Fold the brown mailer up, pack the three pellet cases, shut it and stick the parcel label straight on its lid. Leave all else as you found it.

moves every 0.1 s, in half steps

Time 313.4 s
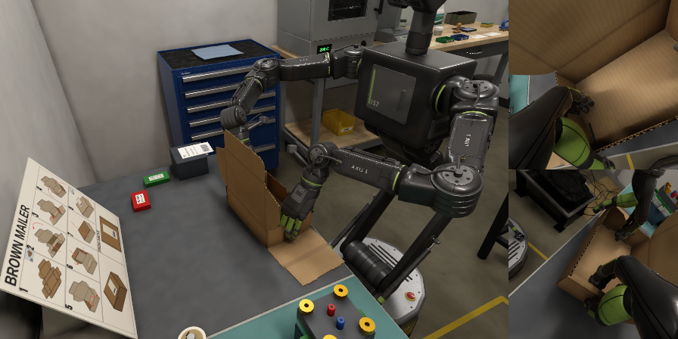C535 R493666466493599512553514417009t516538622i523562625m506563624r490542561l479540555e505602547 L525670426517596520577474559088t514508623i521402626m506408625r485406621l473406607e599612386

Rt501510497i499492498
Rt501511496i499492498m500494498
Rt502513496i499492498m500494498r500500499l500500499
Rt502514495i499492498m500493498
Rt502515494i499491497m500493497l500501499
Rt502516493i499489496m500491496r500500499
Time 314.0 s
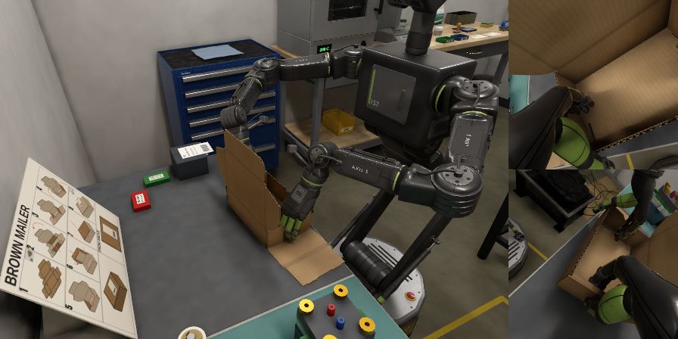C535 R492666466493599512553514417005t515540622i523560625m506560624r490542559l478540554e505602548 L525670426517596520577474559088t514508623i521402626m506408625r485406621l473406607e599612386

R500498498t502518493
Rt502519492i498488496m499490496r500501499l501500499
Rr499501499
R502504498t502518492r499501498l500501498
R502510498t502515494i499490497m500492497
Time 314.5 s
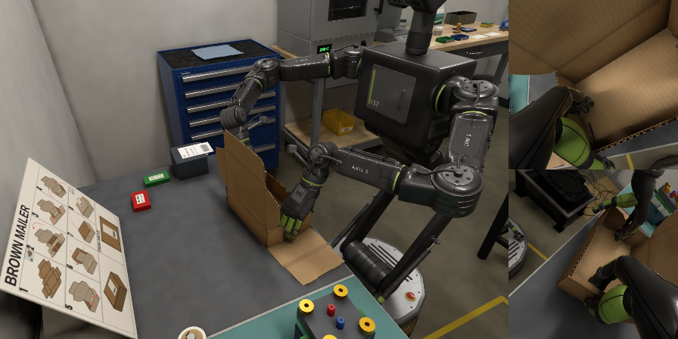C535 R492666466493599512553514416004t515540623i523559625m506559624r490543557l478542552e505602547 L525670426517596520577474559088t514508623i521402626m506408625r485406621l473406607e599612386

R502514500t502513495i499492497m500494497
R502518500t502512496i499493498m500495498r500500499
R502522500t501511496i499494498m499496498
R500526500t501511497i499495499m500497500
R500530502t501511496i499497499m500499500
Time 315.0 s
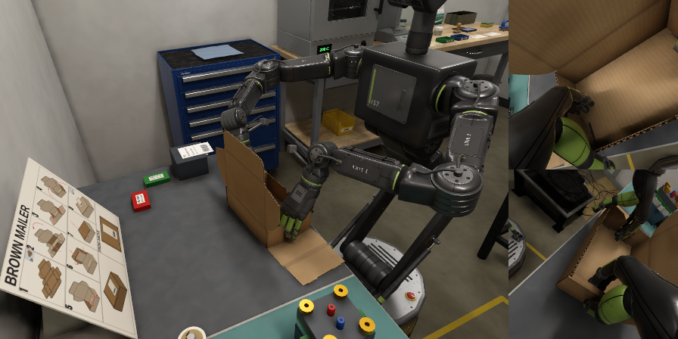C535 R493667465492599511553513416005t516537624i523557625m506558623r490543555l478542551e505603547 L525670426517596520577474559088t515508623i521402626m506407625r485405621l473406607e598612386

R500532502
R499534504t501511496i499496498m500498499r500500501
R499538504
R499538506i500497499
R499540506
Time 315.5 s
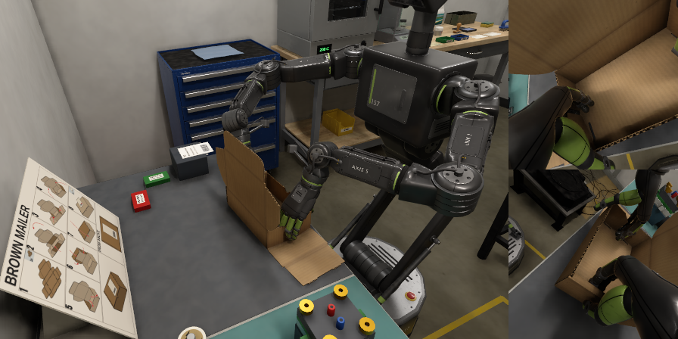C535 R493668465490599510553513416006t516535624i523555624m506556623r490543553l478542551e505604547 L526670426517596520577474559088t515507624i521401626m506407625r485405621l473406607e598612386

R499540506
R500542508
hold
Rt500513496
R498540509505502493500
hold
R500538508
R499522504t500512497i500499500
R500512500t500511497m500500501
R502514498
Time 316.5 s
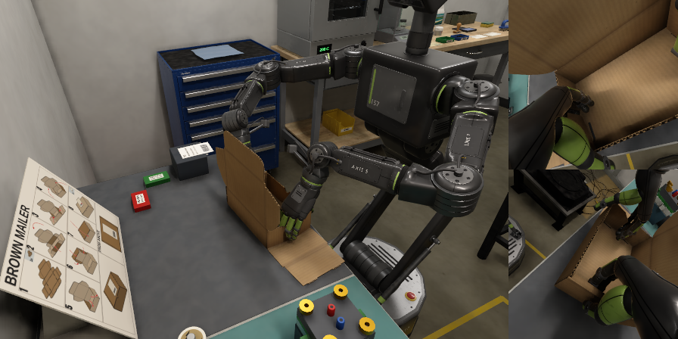C535 R493668465491599511553514416007t516535624i523556624m506556623r490543553l478542551e505604547 L526670426517596520577474559088t515507624i521401626m506407625r485405621l473406607e598612386

R502520498
R502526498i500499500
R502532500t500511497
R500534500m500501500
R500536502
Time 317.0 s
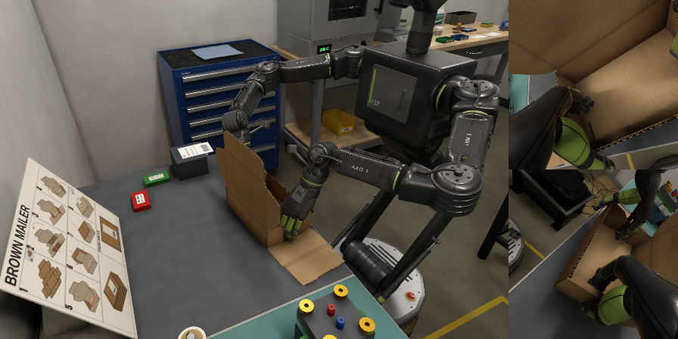C535 R493669464491599510553513416008t516533625i523555624m506556624r490543552l478542551e505604546 L526670426517596520577474559088t515507624i521401626m506407625r485405621l473406607e598612386

R500536502
R501538504
R501540504
hold
R495502497500500500500 L495502497500500500500
hold
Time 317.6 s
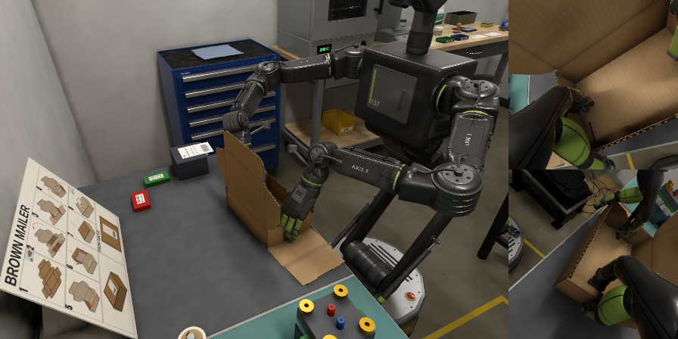C535 R492669464488599510553515417008t516533625i523555624m506557624r490543553l478542551e505604546 L526670426517597519577475558088t515507624i521402626m506406625r485405621l473406607e598612386

hold
hold
hold
R505508503
R509512506501500494500
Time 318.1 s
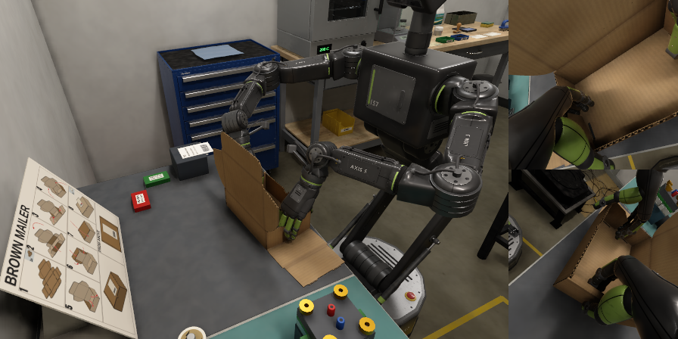C535 R492669463489599509553514416008t516533625i523555624m506557624r490543554l478542551e505604547 L525670426517597519577475558089t515506624i521402626m505404625r485405621l473406607e598612386

R513516512
hold
hold
R508516511
R505514505t501511497
R502512500
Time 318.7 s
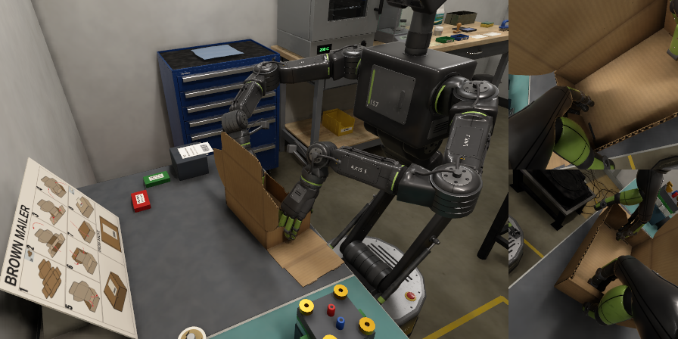C535 R492669463490599510554514417008t515533625i523555624m506557624r490543554l478542551e505604547 L525670426517597519577475558089t515506624i521402626m505404625r485405621l473406607e598612386

R499516496i500501500
R500520498t501510497
R502526500
R502530502
R500500498500500500500m500501500 L500500498500500500500
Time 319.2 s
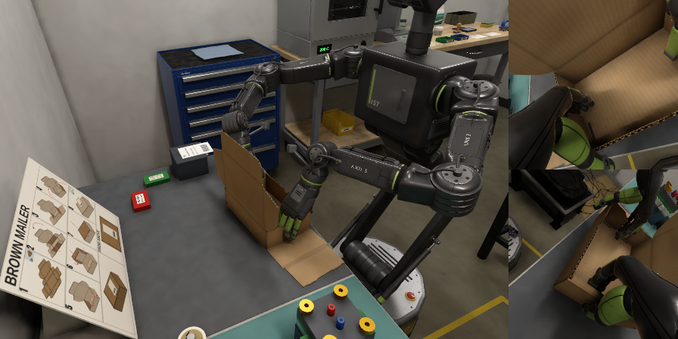C535 R492669463489599509553513416011t516531625i523556624m506557624r490543553l478542551e505605546 L525670426517597519577475558088t515506624i521402626m505403625r485404621l473406607e598612386

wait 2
R504502501r500500502
hold
L500500500
hold
R505506505
R508512507501500496500
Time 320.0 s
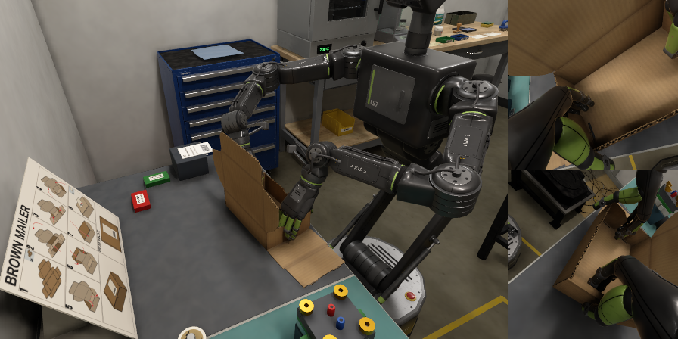C535 R491669462488599509553514416010t515532625i523556624m506558624r490543554l478542551e505605546 L525670426518597519577475558088t515506624i521402626m505403625r486405621l473406607e598612386

R508518509
R508524509
R508528509
R508532509
R506536509r500500503
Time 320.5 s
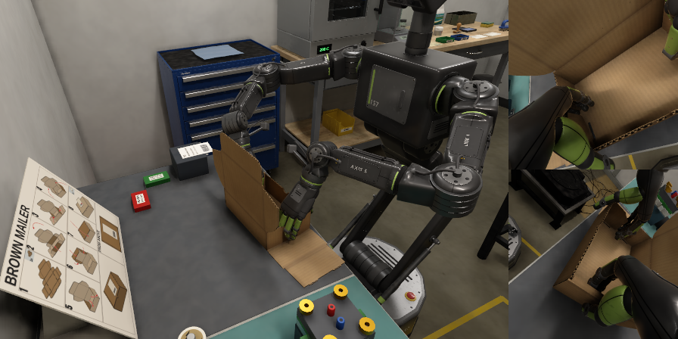C535 R492669462489599508554513417011t515531625i523556624m506558624r490543553l478542551e505606546 L525670426517597519577475558088t515506624i521402626m505403625r486405621l473406607e598612386

R506536511
R506538511
R506538511503502493500
R507538513
hold
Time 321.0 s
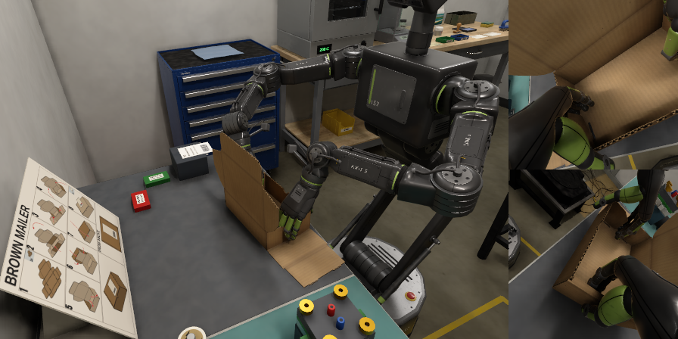C535 R492670462488599508553513416012t515530625i523556624m506558624r490543552l478542551e505606546 L525670426517597519577475558088t515506624i521402626m505403626r486405621l473406607e598612386

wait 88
R505530513 L500504500
R505522513504500491500t502520494i499496499m500496499r500500505l501499501 L502510500
R502514512t503530488i498491496m499491496r500500505 L502514500
R502508510502500491500t504536484i498489495m499489494 L504516499
R502502508502500491500m499493496r500500503 L504520501
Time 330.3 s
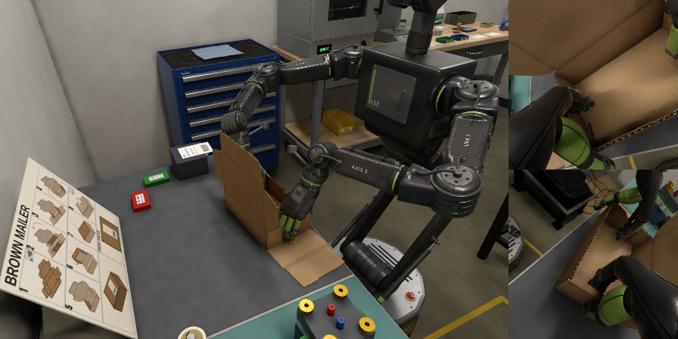C535 R492669463490599510554514417005t514532625i522552623m506552621r490543553l478541552e505606545 L525670426516597518578476558088t515506624i521402626m505404625r486406621l473406607e598612386

R501496506502502491500t505535485i499492497l500501499 L506524501
R501488506502502491500m500495498 L508528500
R499482504t505534484 L508532500
R496480503i498490496m500494497 L508534500
R496482503500504492500i498490495m500493496 L510538500
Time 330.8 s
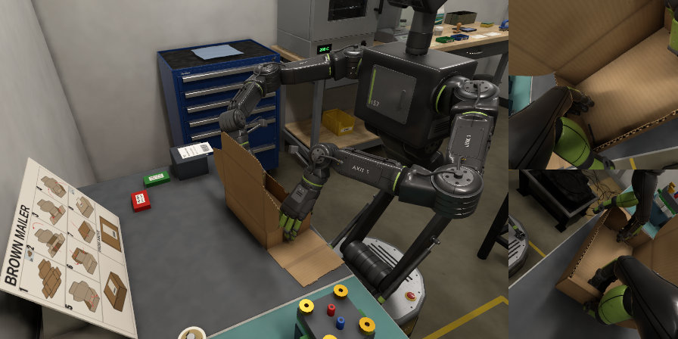C535 R492667463492599512556515418004t514534625i523553624m506553622r490544555l478542551e505605544 L525670426513598517578479559089t514508623i521402626m505406625r486407621l473406607e599613386

hold
Rt506533485
L508538500
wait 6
L508532500
L510528500
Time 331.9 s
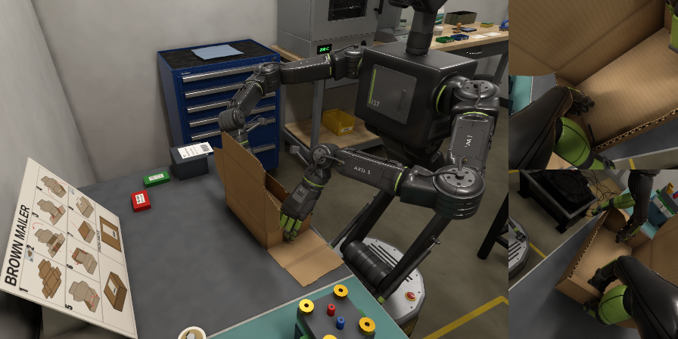C535 R492666463493599513556515418004t514534625i524553624m506553622r490544556l478542551e505605543 L525670425512598517579480559088t514508623i521403626m505406625r486407621l473406607e599613386

Rt507533485i497489495
L508528500
hold
hold
R497500505t507531486i498490495m499494496
R497506505t507529488i498491496m499495497
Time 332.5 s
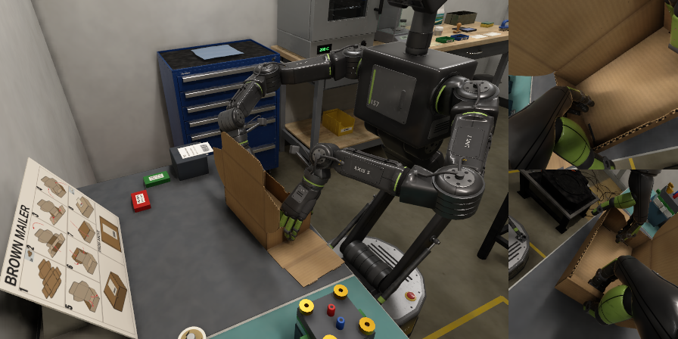C535 R492666463493599513556515418004t514534625i522553624m506553622r490544555l478542551e505605543 L525670426513598517578480558089t515508623i521402626m505406625r486407621l473406607e599613386

R497508505t507527488i499492496
R496508503t507526489m500496498
R496510503
R496510503t506525490
R497514505i498493497
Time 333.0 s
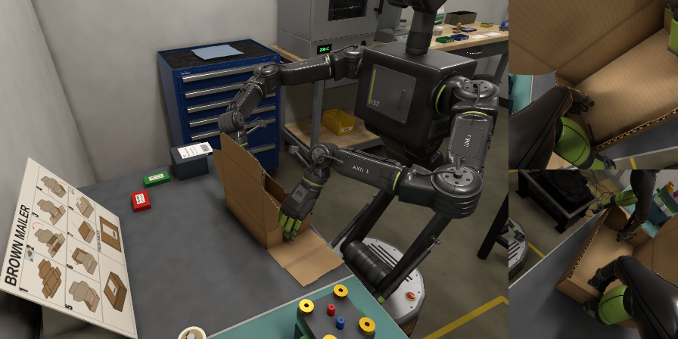C535 R492668463493599512555514418004t514534625i523553623m506553622r490543555l478542551e505606543 L525671426514598516578479559089t516507624i521402626m505405624r486406621l473406607e599613386

R497520505501502496500 L508526498
R497524505t506525490m499497499
R495528507
R495530507t503525490i500495498
R495532507
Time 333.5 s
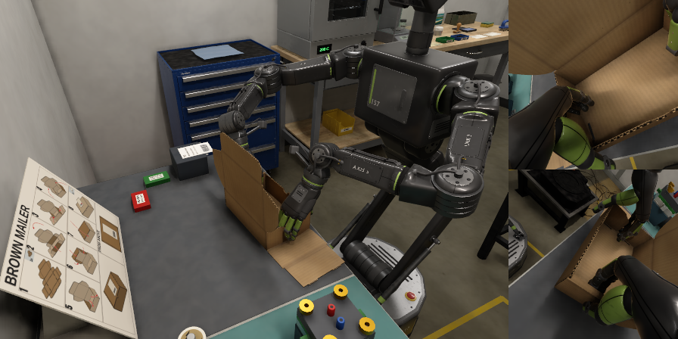C535 R492669463492599511555514418004t514533625i523552623m505553622r490543554l478542551e506607543 L525671426514598516578479558089t516506624i521401626m505404624r486406621l473406607e599613386

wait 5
R495534507i499496499
R496538509
R496542509
R494546509t503524491m500499499
R494548509
R494548511e502514500
R494548511e502514498
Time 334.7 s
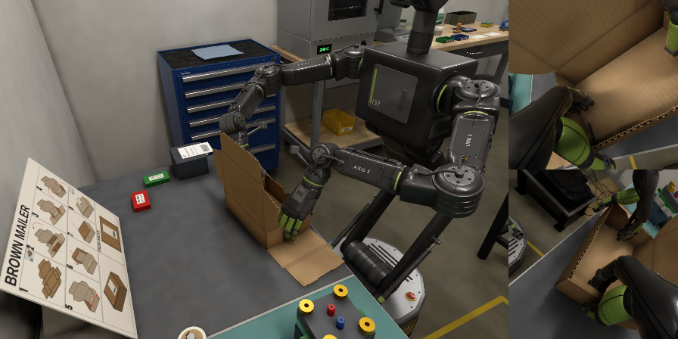C535 R492669463491599511555514418005t515532625i523552623m505552621r490543553l478542551e505606543 L525671426514598516578479558088t516506624i521401626m506404624r486405621l473406607e599613386

Re504522501
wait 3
Rt502523492i499498499m500500501
Rt502522493
Rt502521493i500499499
hold
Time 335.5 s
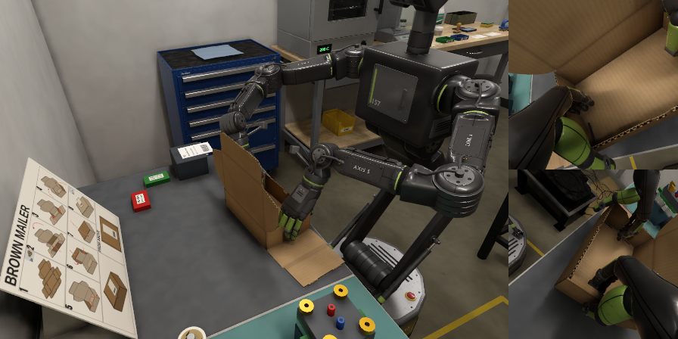C535 R492669463491599511555514418005t515532625i522552623m505553622r490543552l478542551e505606543 L525671426514598516578479558088t516506624i521401626m506404624r486405621l473406607e599613386

Rt502521493
Rt502520494m500501500
Ri499499500
hold
hold
Rt502519494i500499500
Rt501518495
Ri501500500m500501501
Rt501517495
hold
Rt501517495
Ri499500500
Rt501516495
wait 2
Lt499499501i500501500r502500501l500499500
Lt499502500i500498500m498495501r502496501l499495498
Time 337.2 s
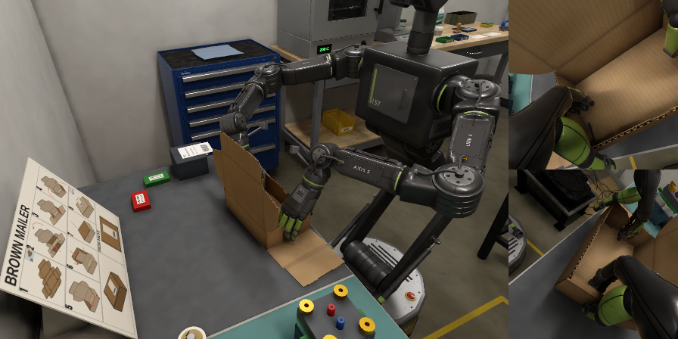C535 R492670462491599511555514418008t515531625i522553624m505554623r490542552l478542551e505606543 L525671426514598516579479558090t516507624i521401626m506404624r486405621l473405607e599613386

L506526499t499504500i500497500m498494501r502491501l499492496
Lt500503499i500494499m498494501r501493500l500492496
Lt500503499i500494498m498493501r502494499l500495498
Li500495498m497493502r502492499
Lm497492502
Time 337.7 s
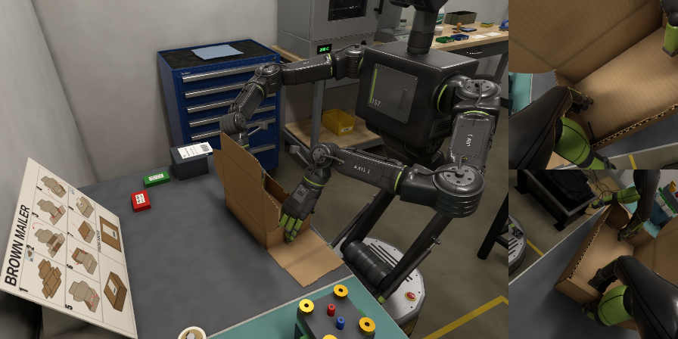C535 R492670462491599511555514418008t515531625i522553624m505554623r490542552l478542551e505606543 L526671426514598516578479558096t515512623i521397625m506402624r486398622l472397603e599613386

Li500495498m496490502r503491498
Rm501501500 Lt500499500m496488502r503491498
Li500497499m495487502r503491498
Lm495485501
Li500498500m495483501
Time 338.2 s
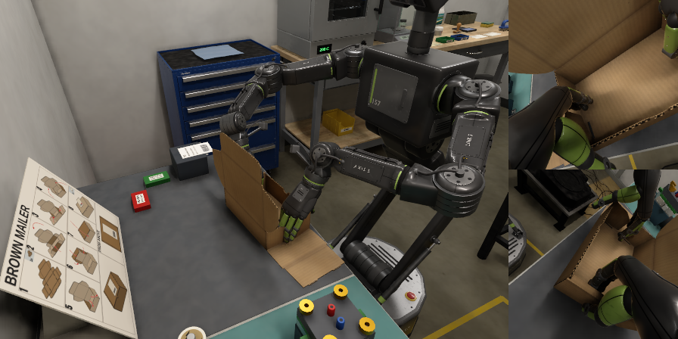C535 R492670462491599511555514418008t515531625i522553624m506555623r490542552l478542551e506606543 L526670426514598516578479558096t515511623i521396625m505402625r487390621l472397603e599613386

Lm495481500r503497499
Lm495480500
Lm495480499r504500499
Lm494479498r504501499
Lm494478497r504502499
Lm494477496
Lm494476496r504502500
Lm494475495r504503501
Lm494475495r504504501
Lm494474495
Lm494473494r504505501
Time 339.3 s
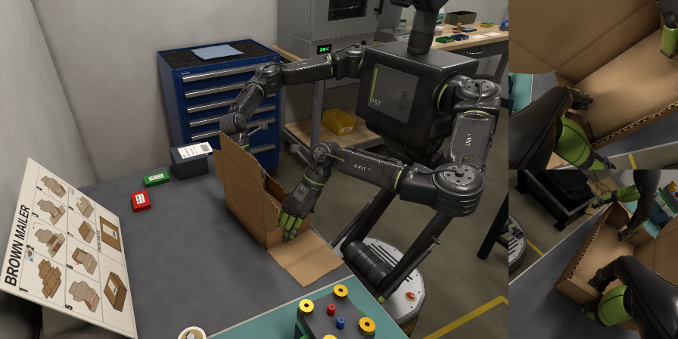C535 R492670462491599511555514418008t515531625i522553624m506555623r490542552l478542551e506606542 L526670427514598516579479558096t515511623i521395624m504400625r487391620l472397603e599613386

Lr504506501
Lm494472494r504506502
Lr504507502
Lm494472493r504508502
hold
Lm494471493r505509502
hold
Lr505509503
Lm494471493r505510503
hold
Lr505510502
Lr504511502
hold
hold
hold
Lm494470492r505510502
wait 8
Lm495471492
hold
hold
Lt500502500i500499500m495470492r505508502l500498499
hold
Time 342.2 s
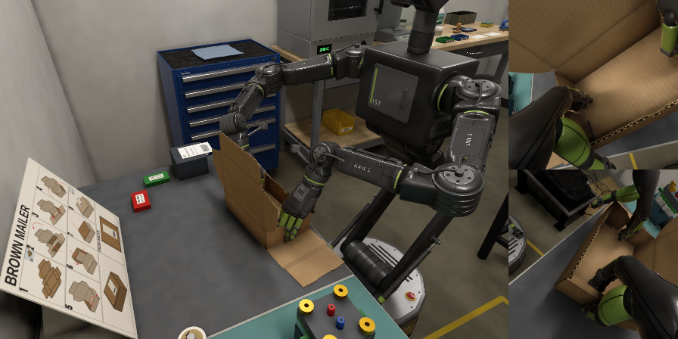C535 R492670462491599511555514418008t515531625i522553624m506555623r490542552l478542551e506606542 L526670427514598515579480558096t515512623i521394624m504397624r487394621l472396602e598613386

Li500499500r505507502
hold
Lt500502499i500498499m494469490r505505501l500499499
Lm494468490
L500528492r505504501l500498499
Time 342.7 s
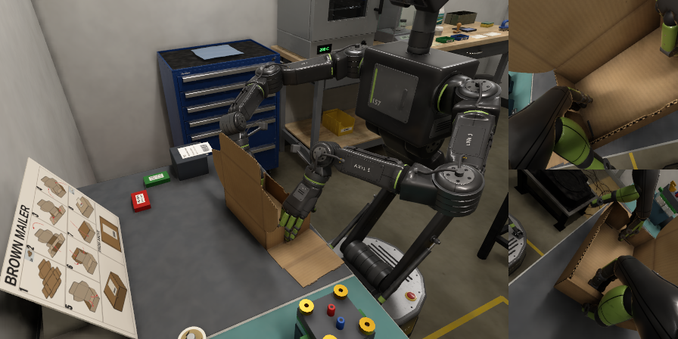C535 R492669462491599511555514418008t515531625i522553624m506555623r490542552l478542551e506606542 L526670427514598516579480558096t515514622i521394624m504395624r487393621l472396603e598613386

Lm494469490r505504501l500496498
Lr505504500
Lm494469490l500499499
hold
Lr505504501
Li500496498m494469489r505503501
hold
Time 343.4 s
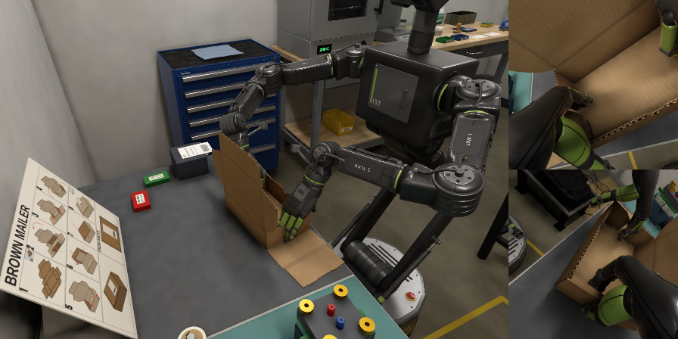C535 R492669462491599511555514418008t515531625i522553624m506555623r490542552l478542551e506606542 L526670427514598516579479558096t515515622i521395624m504394623r487392620l472393600e599613386

Lr505503500
Li500495498r505503500
Lm494476491
Lm494478492r505503501
Li500498499m494480493
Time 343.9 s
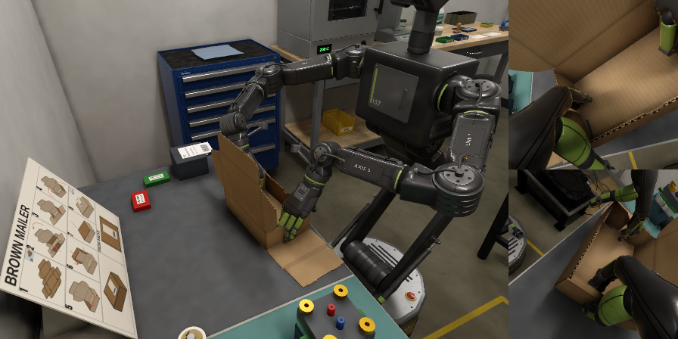C535 R492669462491599511555514418008t515531625i522553624m506555623r490542552l478542551e506606542 L526670427514598515579480558096t515515622i521392623m504386621r487391620l472393600e599613386

Lm493481494
Lr505503501
R495546513t502519494i500499499m499499499 Li500497498m493482495
R495550513t502520494i500498499m499498499 Lm493483496
R495552513 Lm493484496r506502501
R495554513m500499500 Lm493485497
hold
Lm493486497
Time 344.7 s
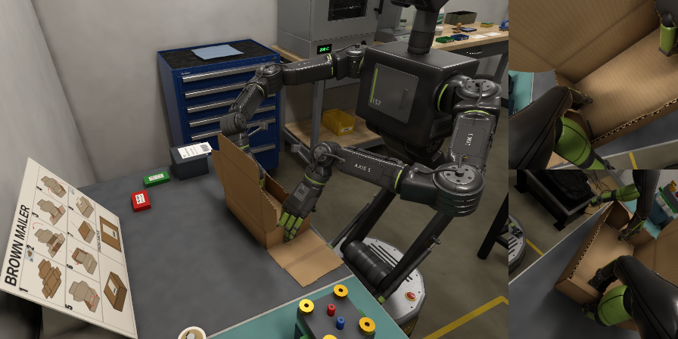C535 R492670462490599511555515418007t515531625i523552623m506554622r490542551l478542551e506606542 L526670427513598515579480558096t515515622i521395624m504388623r488391621l472393600e599613386

Lm493486497r505501500
Lm493487497
Lr505500500
L500528492m493488497
Lr505499500
Lm493489498
Lr505499499
Lm493490498
hold
R495548513t502528490i499496499m500497499 Lm493491499r505498499
R495538513t503531488i499494498m500495498
R496530511t502527490i499496498m500497498 Lm493492499
R496522509t502523492i500498499m500500499
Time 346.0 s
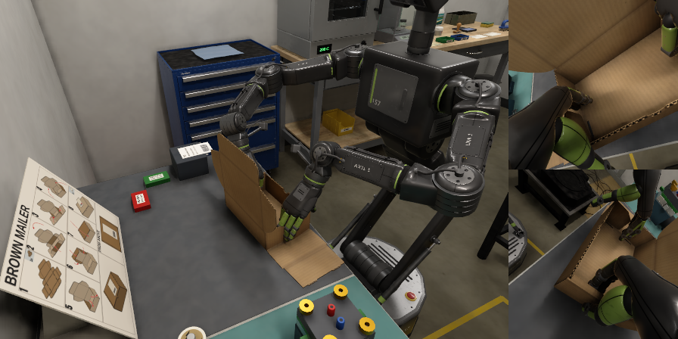C535 R492670462490599512555515418005t515532625i522551623m506552622r490542551l478542551e506606542 L526670427513598515579480558096t515515622i521395624m504388623r488392621l472393600e599613386

R498514509t501512497i500499500m500501500r500500502 Lm493492499r505497498
R497506507t501500500i500499500r500500499 Lm493492499r505496498
R497498505t501497500i500501500m500501500r500500499 Lm493492499
R498490502m500502500 Lm493492499r505495498
R498484502m500501500 Lr505494498
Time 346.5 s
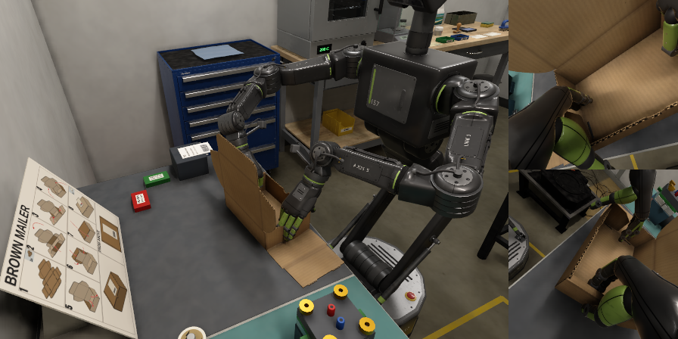C535 R492669463494599513555514418009t515530625i523554624m506554622r490543551l478542551e505606543 L525670426513598515579481559096t515515622i521395624m504390624r488393620l472393600e599613386

R498484498t500499500i500502500m500502501r500499501
R497490496i500502500m500502501l500499501 Lm494493499r505493498
Rr500499502
R500498498i499500499m500500499 Lm495493499
Rt500504499i500502500m500503501r500498512l502498508
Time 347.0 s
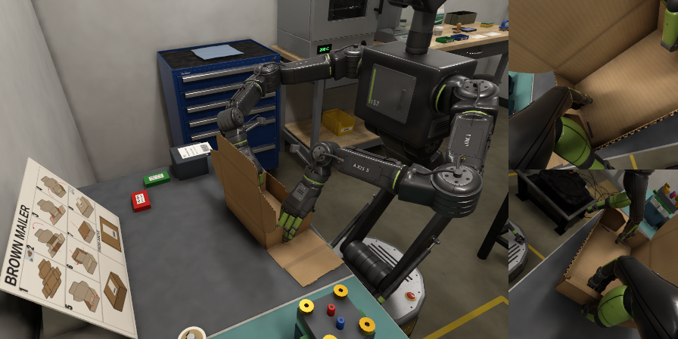C535 R492666463495599512555513417015t515529625i523558624m506559624r491541553l477541552e505605543 L525670427513598515579480559096t515515622i521395624m503389623r488390620l472393600e599613386

R498500498i501502501m500502502r500499511l501498505
Rt500507500i501504501m500503502r499500511l501499507 Lm495494500
Rt500510498i500498500m500497499r499501504l500500502 Lr505496498
Rt502521493i498491497m500491496r500501499l501500499 Lm495495500
Rt503530486i497484494m499484492r500500497 Lt500499500
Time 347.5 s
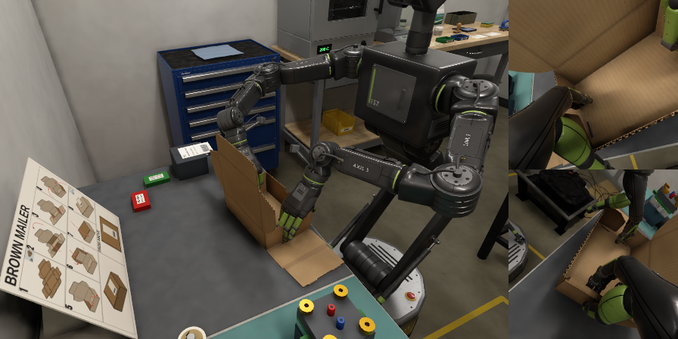C535 R492666463495599512555513417011t515534624i523560625m506561625r490541565l478539559e505605543 L525670427513598515578481559096t515516621i521395624m503389623r487390620l472393600e599613386

Ri498486494m499486493r500500497l501501497 Lt500499499m496495500
Rt503529486i499489496m499489495r500500497l501501498
Rm500490496l501501498
Rr500500497l500500498 Lm496496501
Rl500500498 Lt500500501
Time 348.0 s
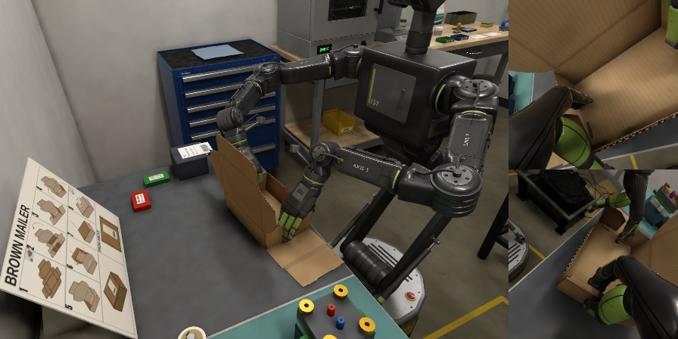C535 R492666464495599512555513417004t515537623i523556624m506556623r490541560l479540555e505605543 L525670427513598515578481559096t515515621i521395624m504389623r488390620l472393600e599613386

Rm499490495r500501497l500500498
Lt500500501
Rr500501498l500501498 Lm496496501
Lr505496497
Rr499501498 Lm497497501
hold
Lr505496498
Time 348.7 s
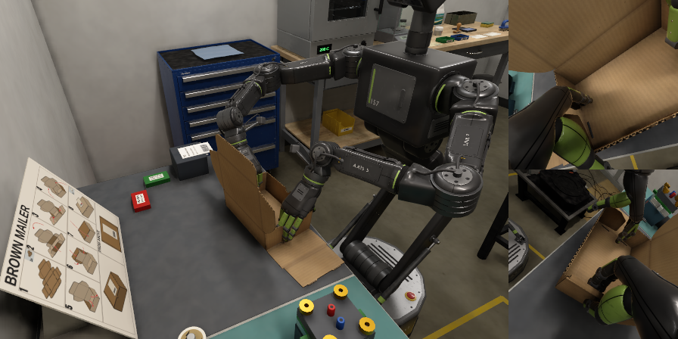C535 R492666464495599512555513417004t515537623i523556624m506556623r490543556l478541551e505605543 L525670426513598515578481559096t515516621i521395624m504390623r488390619l472393600e599613386

Lt500498501
Lt500496502i500498499m497499502r505498500l500501501
Lt500495502m497500502
Lt500496501i500501500m498500501r503502502l500503502
L507526494t500491502i500503501m500502500r501508501l500506503
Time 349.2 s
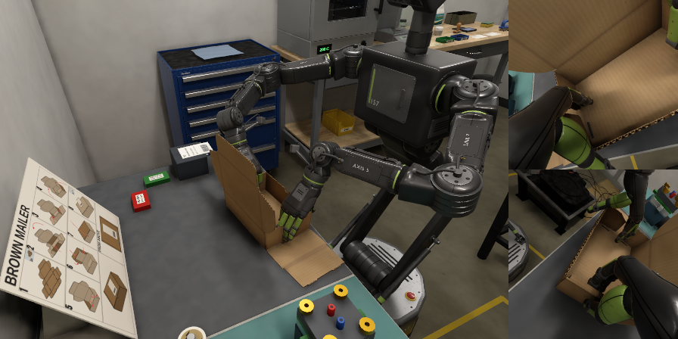C535 R492666464495599512555513417004t516537623i523556624m506556623r490543556l478541551e505605543 L525670426513598515578481559096t515514622i520398625m504390624r487391621l472395602e599613386

Lt500491503i500503501r500508501l500505503
Lm500502501
L507524496
hold
R503498493
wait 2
R501506496t502525489i498492497m500492497l500501500
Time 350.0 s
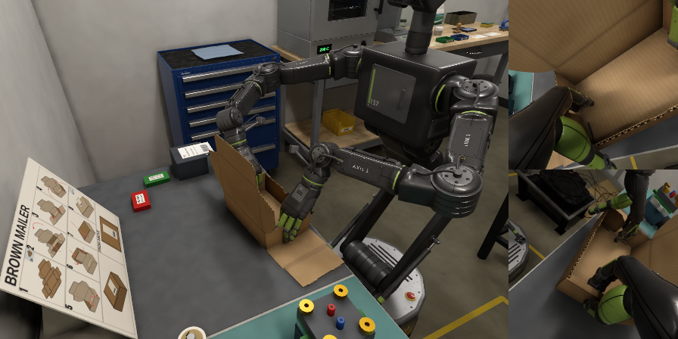C535 R492666464495599513555513417004t516537623i523556624m506556623r490543556l478541551e505605544 L525670426514598516578480559096t516511624i520401626m505391623r486395621l472399604e599613386

R501512496t502523490i499493497m500494497
R500516498t501521491i499494497m500495498
R500520498t501520492i499494498 Lt499495501
R500524498t501518493i499495499m500496499 Lt499496501
R500528500 Lt499498500i501499499
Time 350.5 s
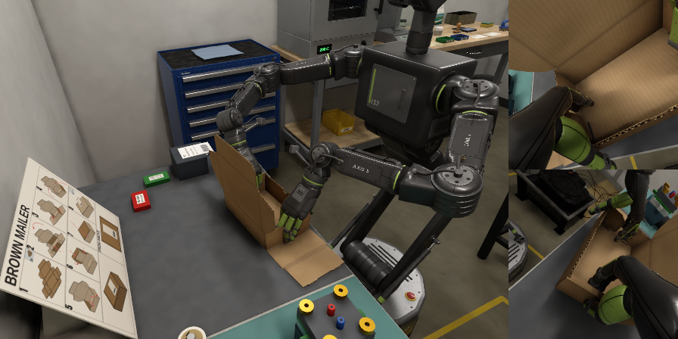C535 R491666464495599512555512417004t516537623i523556624m506556623r490543556l478542551e505606544 L525670426514598516578480559096t516508624i520401626m505391623r486395621l472399604e599613386

R500534500t501517493m499495498 Lt499501499i501498499m499501501
R498534500t502517494i499495498 Lt499502499i500497499
R498536500 Lt499500500i500498499m499503503r502507501l500502501
R498540502t501517494m500496499 Lt500503499i500492497r502498501l500496498
R497542505 Lt500503499i500491497m498504504
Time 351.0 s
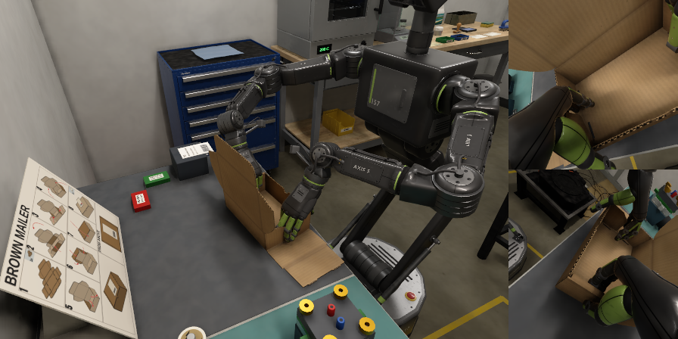C535 R491668463494599511555513417005t516535624i523555624m506555622r490543554l478542551e506607544 L525670426513598516578480559096t515510623i521403627m506391623r486396621l472400605e599613386

R497542505504500497500e501510494 Li500492497m498505504
Re501508494 Lt500502500m497505504r503498500
R495502497500500498500 L495504497500500500500m497506504
L495504497t500499501m496507504
hold
